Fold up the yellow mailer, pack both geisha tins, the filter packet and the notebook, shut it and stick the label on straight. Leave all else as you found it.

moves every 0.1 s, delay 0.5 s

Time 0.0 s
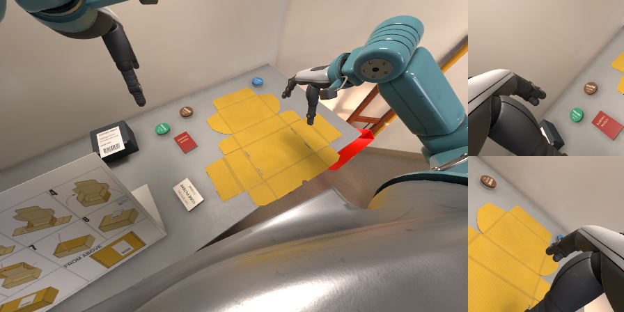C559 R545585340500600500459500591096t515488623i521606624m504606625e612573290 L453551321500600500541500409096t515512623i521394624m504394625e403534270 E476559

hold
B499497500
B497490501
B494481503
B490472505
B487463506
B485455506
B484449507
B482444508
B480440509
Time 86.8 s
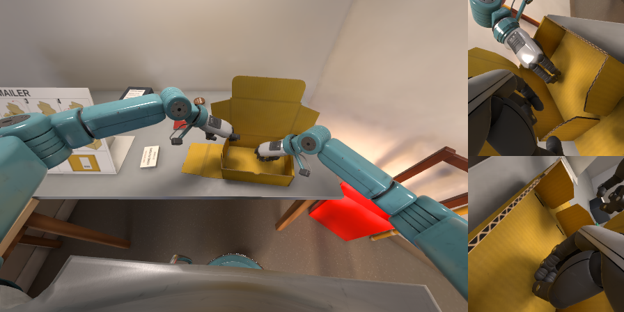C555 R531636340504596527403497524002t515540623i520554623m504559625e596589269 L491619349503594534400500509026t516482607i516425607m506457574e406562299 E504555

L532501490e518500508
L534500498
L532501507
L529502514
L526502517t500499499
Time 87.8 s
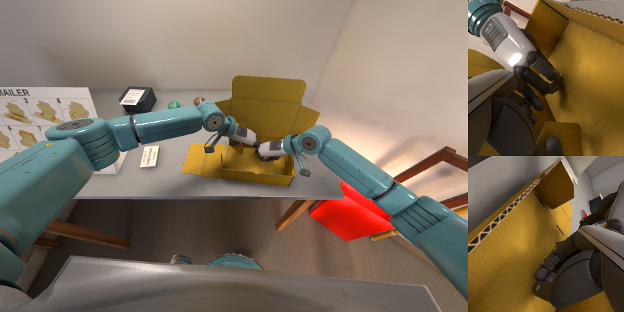C555 R531636340504596527403497524002t515539623i520554623m504559625e596589269 L512629352503594534400500509026t516482607i516425607m506457574e428568304 E504555

L469483486486504492500
L461487489487503495500t499500500
L454494491489502498500e469496488
L449499494491501500500e469495487
L448505497493500500500e471497486
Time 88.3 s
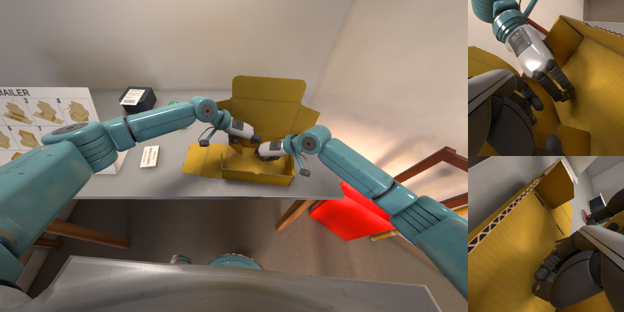C555 R531636340504596527403497524002t514539623i520554623m504559625e596589269 L507622347518597518402516510026t517481606i516425607m506457574e420570302 E504555

L449511500495500500500
L452518503
L454523505
L455526507499500501500
L458525507
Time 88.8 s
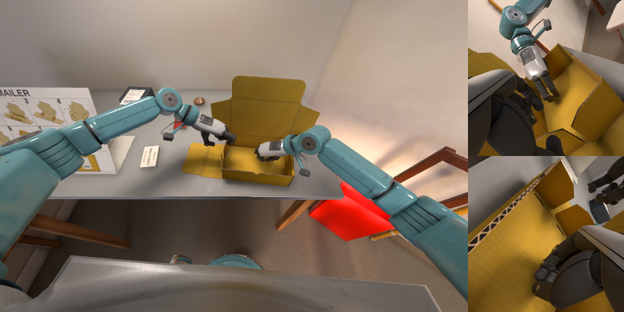C555 R531636340504596527403497524002t514539623i520554623m504559625e596589269 L483619342523597500403523509025t516481606i516425607m506457574e403568295 E504555

L474516504
L491506502
hold
hold
R506517499 L501515502
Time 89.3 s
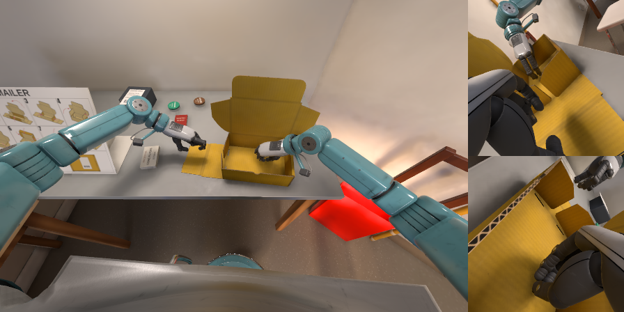C555 R531636340504596527403497524002t514539623i520554623m504559625e596589269 L458630344523597498403523509025t516481606i516425607m506457574e397572289 E504555

R506519498 L502527502e512508504
L502524501
L501512502
L501507501
L502505501
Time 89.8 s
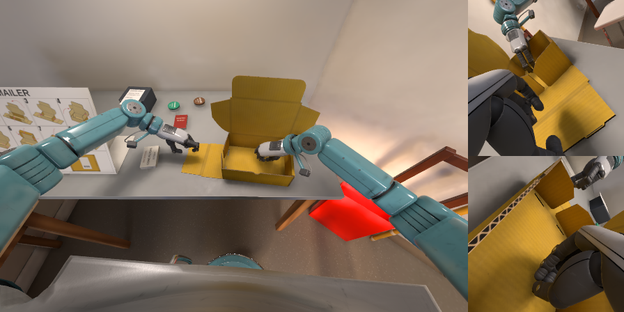C555 R531636341504596527403497524002t514539623i520554623m504559625e596589269 L456633345523597498403523509025t516481606i516425607m506457574e398573289 E504555

L503504501
L505503501500501500500
L506503501
L506503500
L506503500t500501501
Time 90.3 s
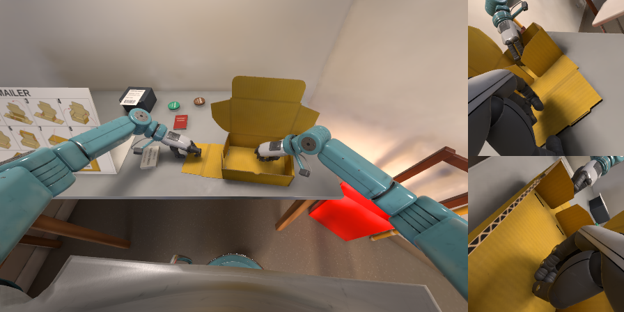C555 R531636341504596527403497524002t514539623i520554623m504559625e596589269 L456640345523597498403523509025t516481606i516425607m506457574e401575290 E504555

L507503500
L509503500
L509503499t500499500
L509504499
Lt500497499
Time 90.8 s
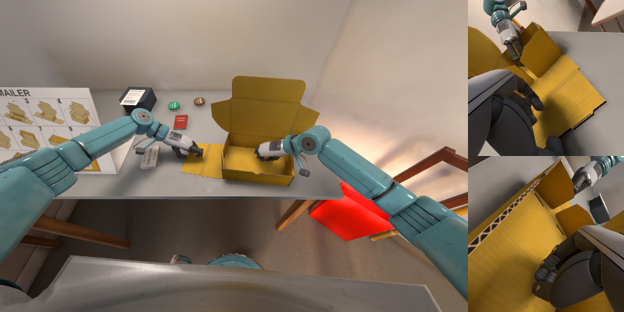C555 R531636341504596527403497524002t514539623i520554623m504559625e596589269 L458640345522598498403522510026t516482606i516425607m506457574e402575290 E504555

Lt500496499
R505519498498500498500t501498501 Lt499496499
Lt499495499
R505519498
Lt499495499
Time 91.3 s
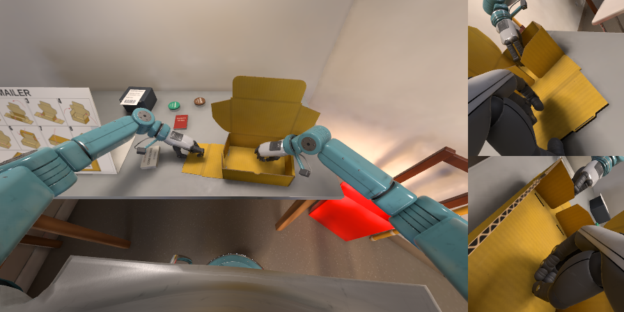C555 R531636341504596527403498524002t514539623i520553623m504559625e597589269 L459640345522598499403522509028t517484607i516425607m506457574e402575290 E504555

Lt499494498
hold
Lt500494498
L508503499t500494498
L509502499
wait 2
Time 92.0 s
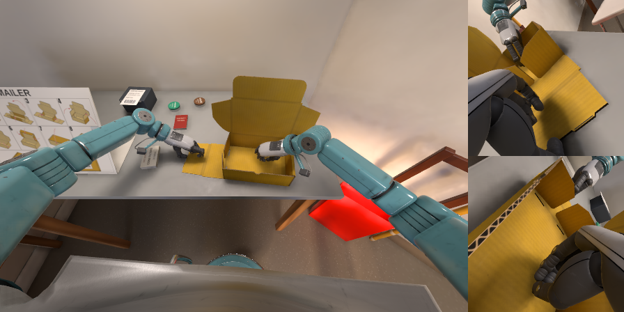C555 R531636341505596527403498524002t514539623i520553623m504559625e597589269 L459640345521598499403521509027t516483607i516425607m506457574e402575290 E504555

L509501499
L509499499t499494498
L509498500
L508497500
L508496500
L508495500
L509494500
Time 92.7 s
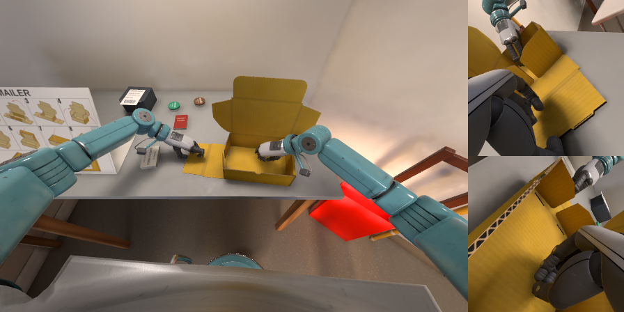C555 R531636341505596527403499524003t514538623i520553623m504559625e597589269 L459640345521598499403522509026t516482607i516425607m506457574e402575290 E504555

L509493500
L509492500t500494497
L510491500
L512490500
L513490500
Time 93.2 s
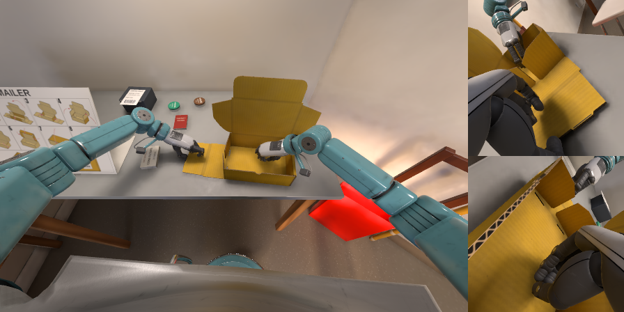C555 R532636341506596527403499524003t514538623i520553622m504559625e597589269 L459638344522598498403522509026t516482607i516425607m506457574e401575290 E504555

L515490499
L517490499
L520490498
L518492498t500497499
L502501500
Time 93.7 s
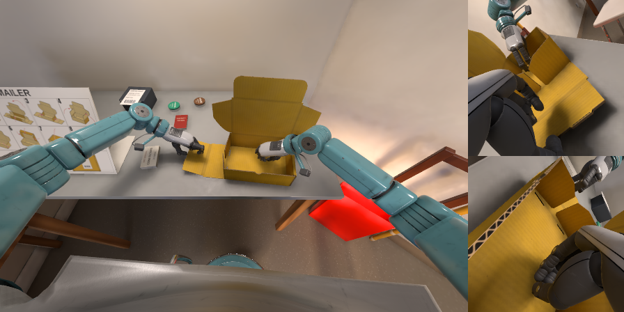C555 R532636341506596527403499524003t514538623i520553622m504559625e597589269 L460633345522598499403522509025t517481606i516425607m506457574e399573290 E504555

L484510503t500500501e497500498
L478520504e499503498
L481525505t499503502
L489526503t499504501
L496521502
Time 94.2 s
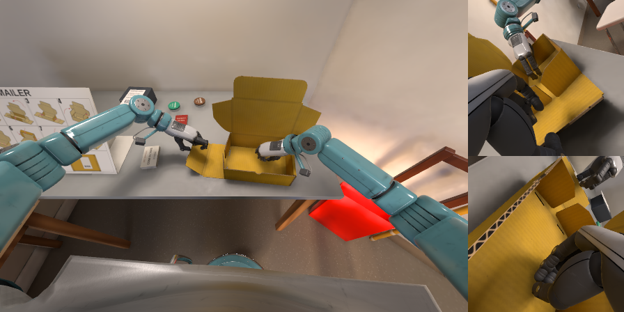C555 R531637341505596527403499524003t514538623i520553623m504559625e596589269 L465626344522598499403522510022t517478604i516425607m506457574e398571290 E504555

L499513501
L500505502
hold
hold
Rt501498501 L504503501499498497500
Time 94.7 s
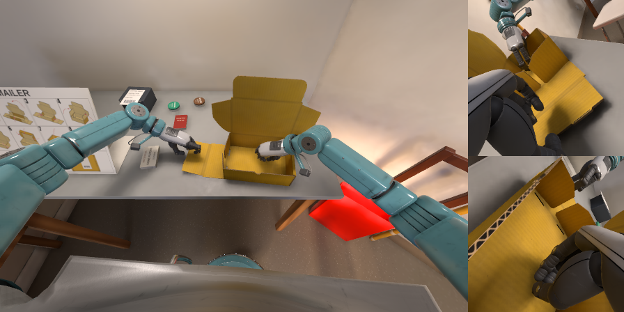C555 R531636341505596527403498524003t514538623i520553623m504559625e596589269 L456637345523597498403523510025t516480606i516425607m506457574e400574289 E504555

L509504500499497495500
L512504500499498496500
L513502501
L513501501500499500500
L513499501t501500500
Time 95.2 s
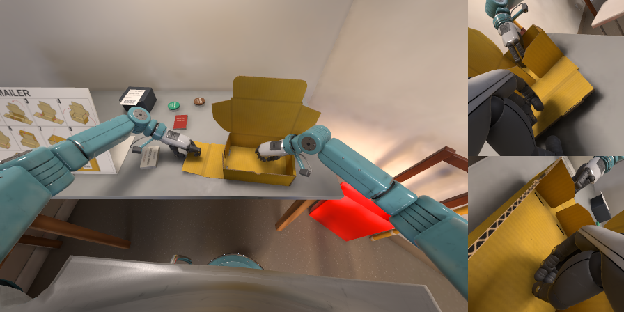C555 R531636341505596527403498524003t514538623i520553623m504559625e596589269 L456639345524597498403524509026t516481606i516425607m506457574e400575289 E504555

L509493502500499501500
L506485503500499503500
L508475502500499505500
L512467501500500505500e491479507
L519462500500500504500
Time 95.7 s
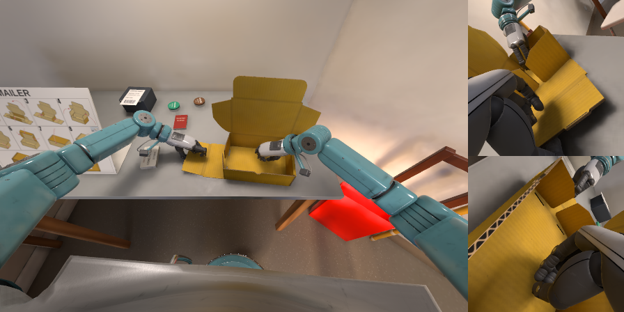C555 R531636341505596527403498524003t514538623i520553623m504559625e596589269 L463639344527596498404527506026t516482606i516425607m506457574e402577289 E504555

L526460499500500503500
L533463498
L538467497
L543473496
L548479496e522491517
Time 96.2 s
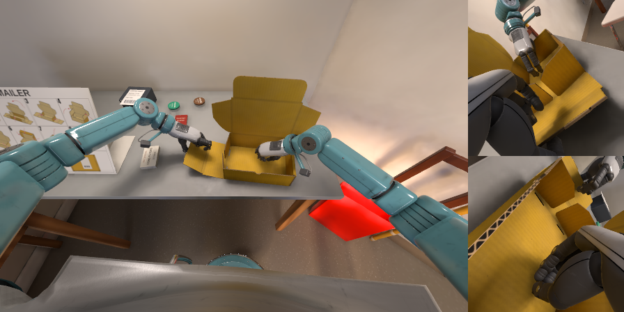C555 R531636341505596527403498524003t514538623i520553623m504559625e596589269 L469624344520598499402520505026t517482606i516425607m506457574e398569291 E504555

L551488496t500499500e527493517
L545492496
L512487500
L475481504500501498500t499499500
L454486507502501496500
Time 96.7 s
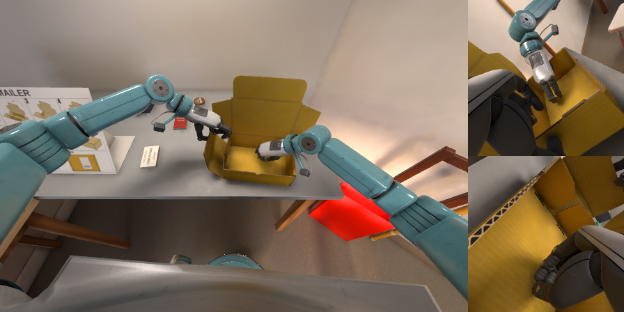C555 R531636341505596527403498524003t514538623i520553623m504559625e596589269 L490608342519598499402519505026t517482606i516425607m506457574e405563299 E504555

L449497507503502494500
L448504508503503494500t500501500e469503478
L447505508503503494500e472502479
L447505508503503494500e476503480
L447506507503503494500e480503481
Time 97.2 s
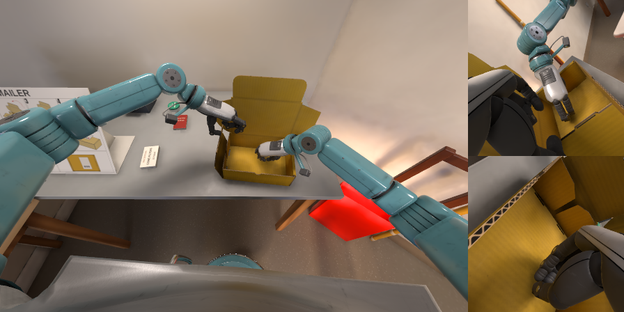C555 R531636341505596527403498524003t514538623i520553623m504559625e596589269 L490600341522598500403521507025t516481606i516425607m506457574e404560299 E504555

L447505507504503493500e484503484
L451504507504503494500e488501487
L470504505502502497500
L490502504
L500502502499500500500
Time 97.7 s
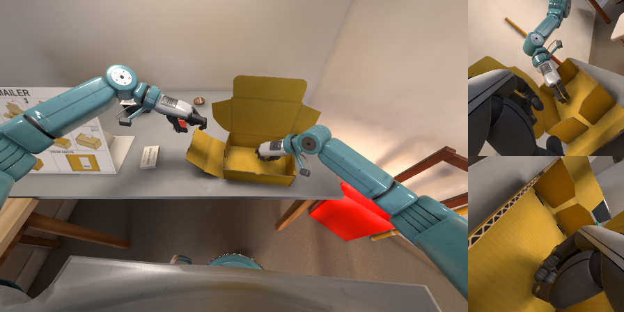C555 R531636341505596527403498524003t514538623i520553623m504559625e596589269 L462601345533594506406532513026t516482606i516425607m506457574e390562288 E504555

hold
hold
hold
hold
hold
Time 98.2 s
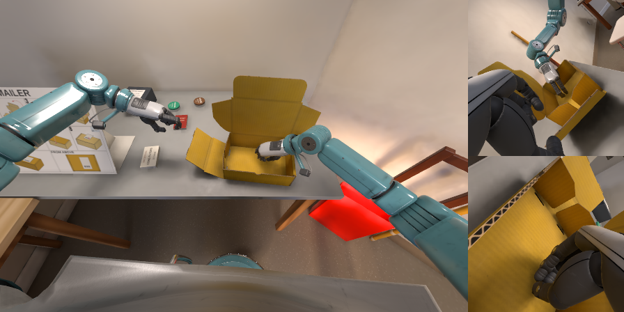C555 R531636341505596527403498524003t514538623i520553623m504559625e596589269 L449602346539592508409538517026t516482606i516425607m506457574e386563284 E504555

L501502503
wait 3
Lt500500501i500499502
Lt501504508i500493510m499499511
Lt501514516i501481517m498488533
Lt499524516i502477515m498459548
Lt497525509i504481507m498445540
Lt500517502i504491501m500454519
Lt499507499i503494499m500475502
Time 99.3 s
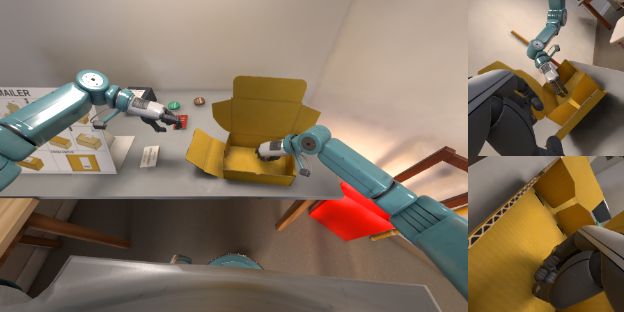C555 R531636341505596527403498524003t514538623i520553623m504559625e596589269 L449602346539592508409537517027t516482607i516424609m506457575e387563284 E504555

Lt500503499m500486499
hold
hold
hold
hold
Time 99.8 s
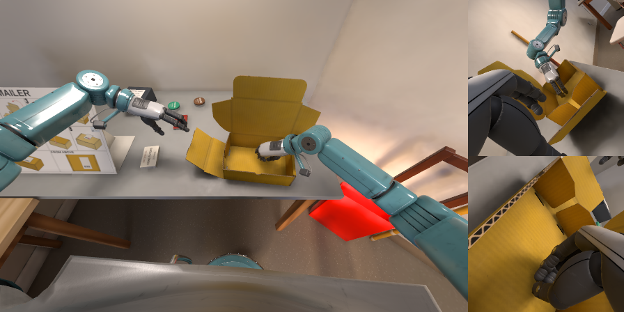C555 R531636341505596527403498524003t514538623i520553623m504559625e596589269 L449602346539592508409537517094t516510624i520397625m504404626e387563284 E504555

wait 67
L497510500502495500500t500498501i500502501m500502500
L494518497504491500500t500495501i500503501m500503500
L493522496504489500500i500504501m500505500
L494522497504489500500t500492502i500502501m500501500
L495522497504490500500t500485502i500507502m500504500
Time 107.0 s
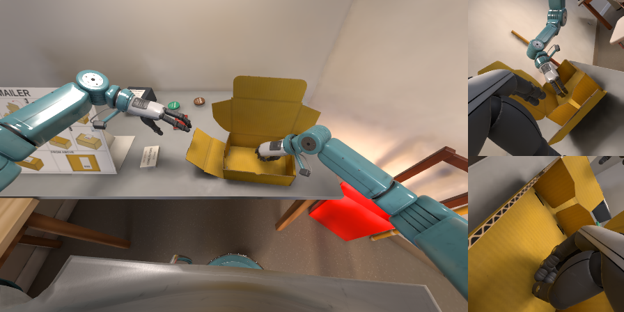C555 R531636341505596527403498524003t514538623i520553623m504559625e596589269 L449602346539592508409537517096t515512623i521395624m504394625e387563284 E504555

L496523498504491500500t500495500i500505500m500504500
L500524499503494500500t500499499i500504500m500505500
L506523500502497500500t500502499m500505500
L514517500500499499500i500501499m500505500
L521510500499501499500t500496500i500503500m500505500e507506507
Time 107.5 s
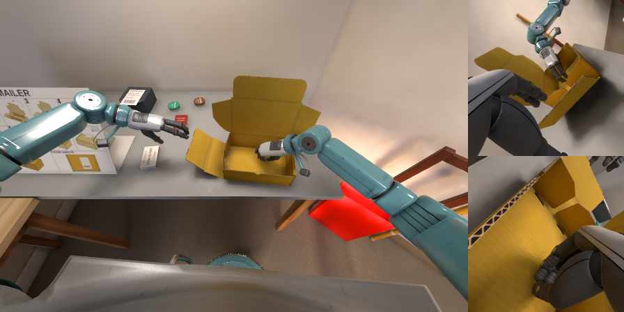C555 R531636341505596527403498524003t514538623i520553623m504559625e596589269 L445613344536591522407536503090t515503625i521399626m504398625e380566274 E504555

L527502500498503498500i500504500m500505500e508503510
L531497500498504498500t500496500i500504500m500505500
L533494500498504497500t500496500i500504500m500504500
L533495500497505497500t500496500i500504500m500505500
L533498501496508496500t500496500i500504500m500505500
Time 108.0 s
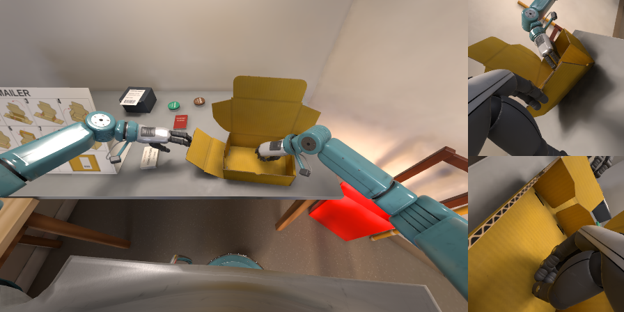C555 R531636341505596527403498524003t514538623i520553623m504559625e596589269 L450622344536590526407538498079t515500625i521405626m504407625e381570273 E504555

L533500502496511494500t500496500m500505500
L533501502496512492500t500496500i500504500m500504500
L532501502496511492500t500496500i501504500m500505500e529510519
L530502501497508492500t500496500i501504500e526509515
L527503500498506492500t500496500i500504500m500505500e523510509
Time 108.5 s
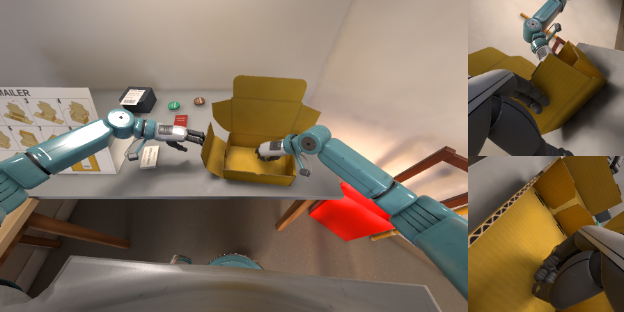C555 R531636341505596527403498524003t514538623i520553623m504559625e596589269 L467619342544588518410544505066t515493625i521411626m504414625e388573279 E504555

L521504500498503493500t500496500i500505500m500504500
L516505500499502494500t500496500i500505500m500505500
L513506500499501495500t500496500i500505500m500504500
L513508500499500496500t500496500i500504500m500505500
L513509500500500500500t500496500m500504500
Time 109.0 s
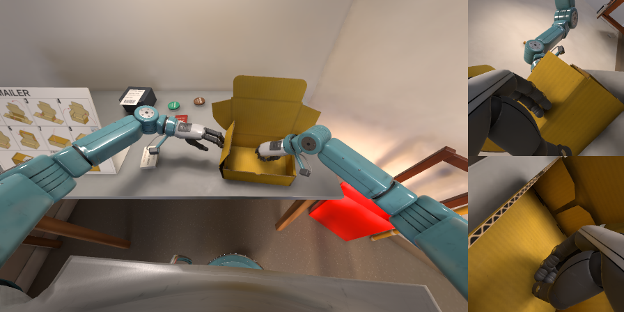C555 R531636341505596527403498524003t514538623i520553623m504559625e596589269 L483619342559581504420557517053t515488625i521419626m504420625e402579288 E504555

L512510500501499504500t500496500i500503501m500505500
L508509500501498509500t500495500i500498501m500504500
L504508501501498512500t500495500i500499500
L502506501501499509500t500495500m500499500
Lt500496499i500506499m500501500
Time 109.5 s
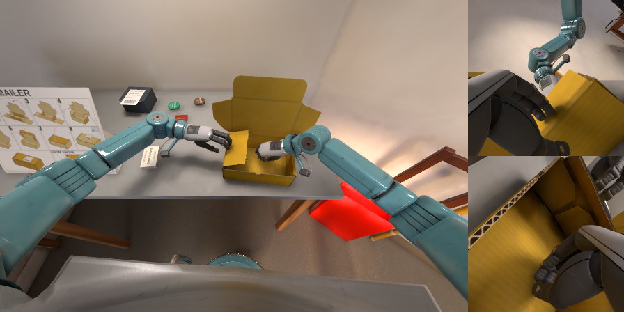C555 R531636341505596527403499524003t514538623i520553623m504559625e597589269 L490620341566575502426565518039t515482625i521429625m504427625e409583288 E504555

Lt500495499i500507499m500502500
Lt500497499
hold
hold
hold
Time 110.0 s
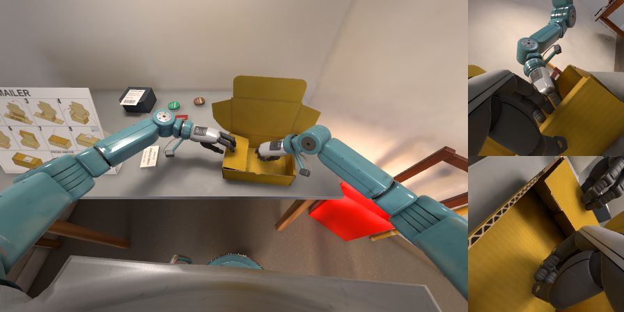C555 R531636341505596527403498524003t514538623i520553623m504559625e596589269 L492622340556582504418555518033t516476625i521427625m504429625e407581289 E504555

hold
L505507501501498508500
L511510500502497515500
L512512500505497518500e499482512
L510514499507497517500e499482512
L508515499508497516500t500496499i500501500
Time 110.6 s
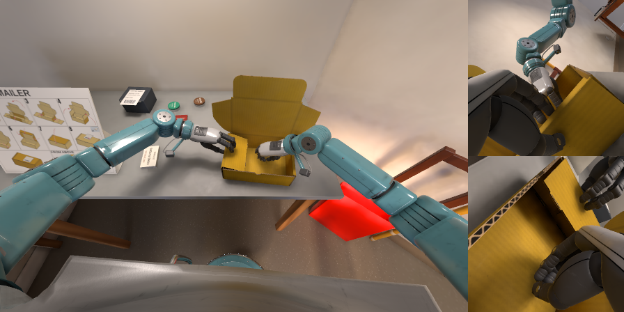C555 R531636341505596527403498524003t514538623i520553623m504559625e596589269 L492622340556582504418555518027t516473624i521431625m504431625e407581290 E504555

L506516499508496515500t501494499
L504515499509496514500t501492499i500501500
L502514499509497512500t502490499i500502500m500501500
L501511499508498508500t502489498i500504499m500502499
L500510499506498504500t502488498i500506499m500503499
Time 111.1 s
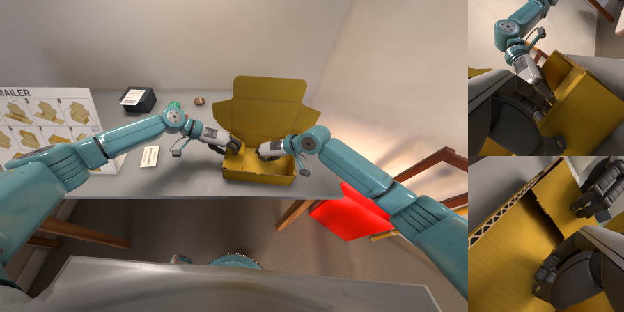C555 R531636341505596527403499524003t514538623i520553623m504559625e597589269 L496626340533593514406531517031t515478624i521432625m504432625e407573295 E504555

L500510499506499503500t502488498i500506499m500503499
L500509499506499502500t502488497i500506499
L500506500506499501500t502487497i500505499m500503500
L498505501505500500500t503486497i500506499
L498505501504500499500t503486497i500507499
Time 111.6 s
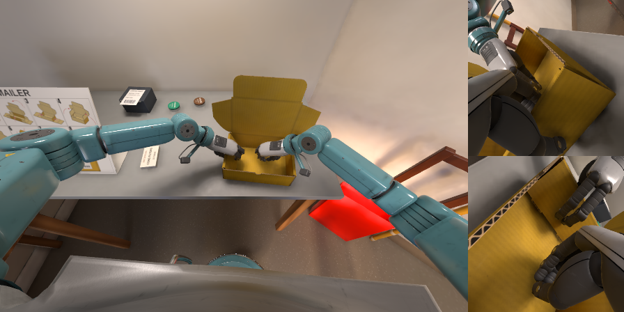C555 R531636341505596527403498524003t514538623i520553623m504559625e596589269 L496632340512595530401508515028t515476624i521433625m504433625e407568297 E504555

L497505502504500499500t503484496i500509498m500503499e496500498
L497504502504500500500t503483496i499511498m500504499
L497504502503500500500t503483495i499512497m500505498
L496504502503500500500
L496504502503500500500t503482494i500513496m501506498
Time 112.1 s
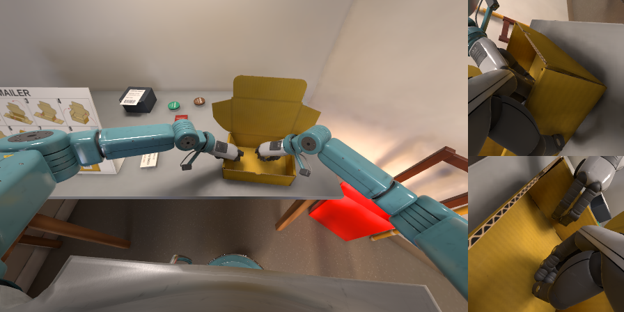C555 R531636341505596527403498524003t514538623i520553623m504559625e596589269 L495633340510591540401505515023t515473623i521434625m504435625e405569296 E504555

L496503503502499500500
Lt503481494i499515496
L496502503
L495502503t503480493i499516495m500507497
Lt503479493i500517494m500508497
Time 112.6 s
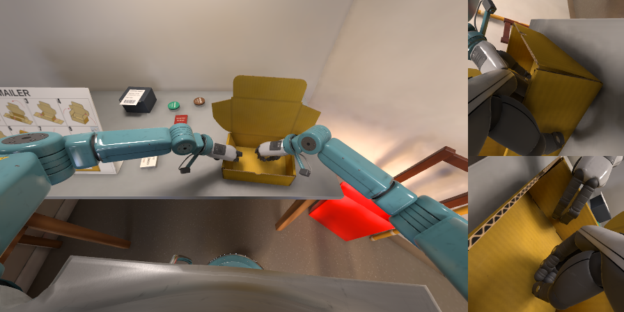C555 R531636341505596527403498524003t514538623i520553623m504559625e596589269 L495633340512588546401505515020t515471623i521434625m504436624e404569295 E504555

L496502503t503479492i500518493
Lt503478491i499519493m500509496
hold
Lt503477491
hold
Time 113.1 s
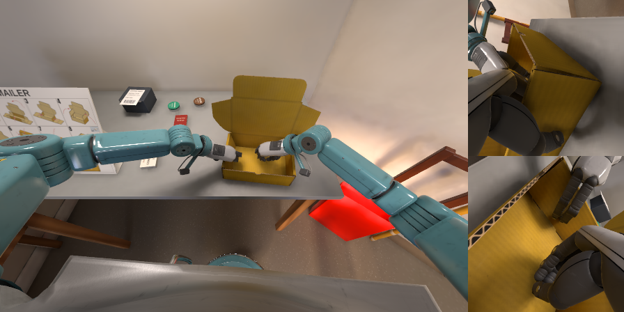C555 R531636341505596527403498524002t514538623i520553623m504559625e596589269 L494633340512587547401506515020t516469623i521434625m504435625e403569295 E504555

Lt503477491i499518494m500509497
hold
hold
L500500501500500500500t503480492i500512496m501505499
L499500501t503484494i500510497m501504499
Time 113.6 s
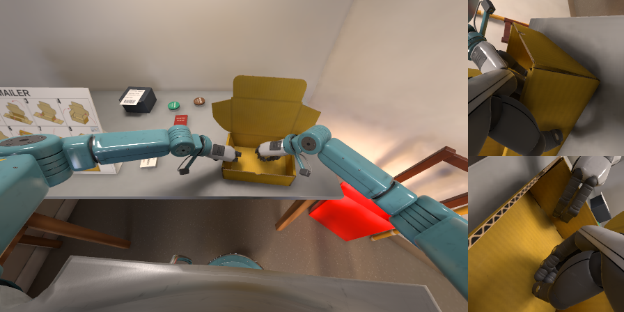C555 R531636341505596527403498524003t514538623i520553623m504559625e596589269 L494633340512587547401505515013t516467622i521438624m504438624e403569294 E504555

L498500501t502488496i500507498m501503500
L498500501500500501500i499508497m500503499
Lt502486495i499510496m500505498
Lt503483493i499512495m500506497
Lt503481492i500514495m500507497
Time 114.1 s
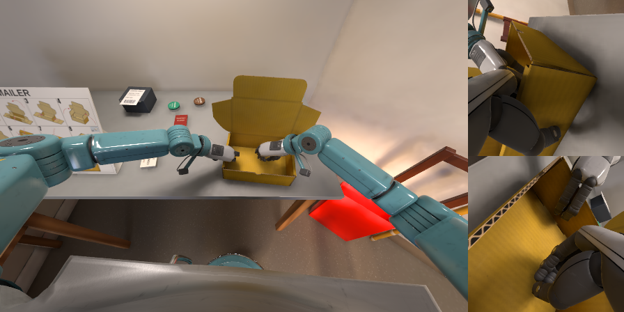C555 R531636341505596527403498524003t514538623i520553623m504559625e596589269 L493633340511587547401505515004t516462622i521444623m504443623e402569294 E504555

Li500515494m500507496
Lt503479491i499517494m500510496
hold
L499502501501500500500t502481492i499515494
L500504501505500499500t502483494i500513495m501508497
L501507500509500498500t502485495i500511496m501507497
L501510499509500499500t502485495i499510496m501506497
L500513500507500500500t503485495i500509497
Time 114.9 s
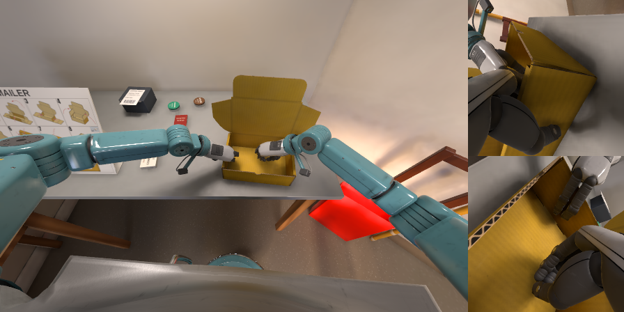C555 R531636341505596527403498524003t514538623i520553623m504559625e596589269 L492633340511587548401504515004t516462622i520443624m504443624e402569294 E504555

L499515500505500500500t503486495i500508497
L499516500504500500500i500507497m500504498
L499517500504500500500t502485494i500508496m500503499
L499519500504500500500t502485495i500508497
L498518500503500501500
